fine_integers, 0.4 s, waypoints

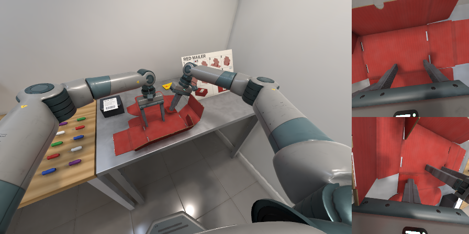R 712 -147 29, -8 46 -88, -16 87 47, 0. L 637 -29 16, -16 -3 -99, -17 99 0, 90. Base. Camera 133 -22 531, 69 -18 -70, -26 -97 0
71224,-14666,2935,2740,-29963,-7459,0,63694,-2919,1644,2573,-29655,216,9025,0,0,0

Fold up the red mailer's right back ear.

71169,-14557,2544,2762,-30045,-7170,17,63610,-2929,1547,2567,-29567,226,9100,84,-6,4
